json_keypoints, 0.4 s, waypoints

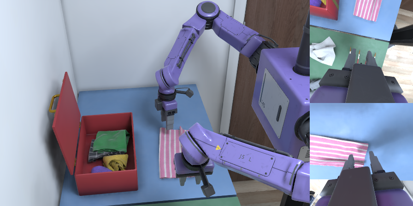R 447 -200 57, 0 0 -100, 24 -97 0, 48. L 427 215 178, 1 -34 -94, -100 -3 0, 34. Base. Camera 560 856 890, -5 -82 -57, -100 7 -2
{"right": {"points": [447.4, -200.2, 177.4, 438.8, -167.6, 57.4, 455.0, -233.3, 57.5]}, "left": {"points": [426.6, 255.1, 290.9, 400.4, 213.7, 178.1, 454.2, 215.4, 177.9]}, "base": [0.0, 0.0, 0.000]}

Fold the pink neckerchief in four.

{"right": {"points": [451.4, -200.4, 176.4, 449.3, -166.9, 56.3, 453.7, -234.4, 56.4]}, "left": {"points": [429.4, 291.4, 300.7, 403.7, 245.1, 189.7, 457.5, 246.7, 189.7]}, "base": [-0.1, 0.0, 0.000]}
